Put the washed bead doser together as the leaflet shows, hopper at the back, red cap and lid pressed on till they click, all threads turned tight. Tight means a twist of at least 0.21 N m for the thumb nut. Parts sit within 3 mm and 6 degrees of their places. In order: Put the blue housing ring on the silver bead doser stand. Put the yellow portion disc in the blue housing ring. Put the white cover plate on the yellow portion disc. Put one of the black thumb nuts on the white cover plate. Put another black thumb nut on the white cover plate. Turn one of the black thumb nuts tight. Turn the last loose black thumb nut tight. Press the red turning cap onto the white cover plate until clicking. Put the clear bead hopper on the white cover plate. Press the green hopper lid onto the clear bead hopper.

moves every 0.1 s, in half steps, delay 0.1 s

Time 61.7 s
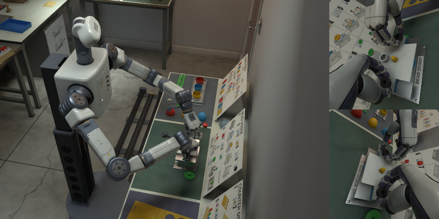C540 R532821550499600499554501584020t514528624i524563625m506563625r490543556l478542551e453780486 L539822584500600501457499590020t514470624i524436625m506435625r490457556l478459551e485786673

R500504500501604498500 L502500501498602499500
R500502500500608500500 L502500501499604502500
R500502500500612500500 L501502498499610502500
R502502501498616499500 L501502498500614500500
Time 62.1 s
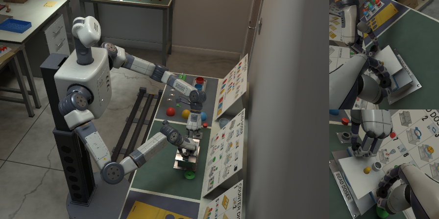C540 R532821550499600501599500516020t514528624i524564625m506563625r490543556l478542551e447792494 L539822584500600500539500592020t514471624i524436625m506435625r490457556l478459551e498773661

R500502500498616499500 L500502500500616500500
R500502500498574499500t501506499i499497499m500497499 L500500500500574500500t500494498i499503499m500502499
R500502500498486499500t500501500i500499500m500499500 L501500498500486500500t500499500i500501500m500501500e499502516
R500502500497418501500t500498500i500502500m500502500 L498500499502416501500t500502500i500498500m500498500
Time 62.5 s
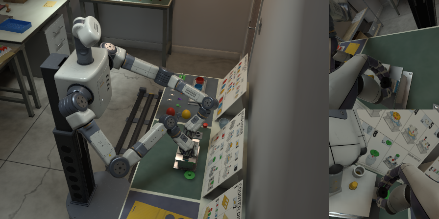C540 R532821550500600501590500455020t514528624i524563625m506563625r490543556l478542551e450797507 L539822584500600499586500552020t515471624i523436625m506435625r490457556l478459551e502767646

R497502501500390500500t500497500i500505500m500505500e478458409 L498500499500388500500t500504500i500496500m500496500
R500502500502388501500t500496500i500505500m500505500 L500500500500388500500i500495500m500495500
R501498498502390501500 L502500501500390500500m500497500
R501496498503394499500t500499500i500503500m500503500r500498503l500498502 L500498500498394499500t500502500r500501502l500501501e458536566
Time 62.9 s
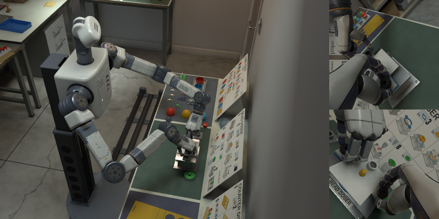C540 R532822550499600499598501522028t514525624i524567625m506568625r490543556l478542551e447790492 L539822584500600501533499594028t514475624i524432625m506432625r490457556l478459551e496774665

R500496500503396499500t501500500r500499503l500499503e527444467 L498498499498398499500i500499500r500502506l500502505e453548542
R500496500503398499500r500498507l501498506e545432477 L500498500499400497500r500501504l500501504
R503496497503398499500r500500504l500500504 L503498499501398498500t501500500r500501507l500500505e463542503
R503498497502398501500r500500502l500500502 L503498499501396498500m500499501l501501504
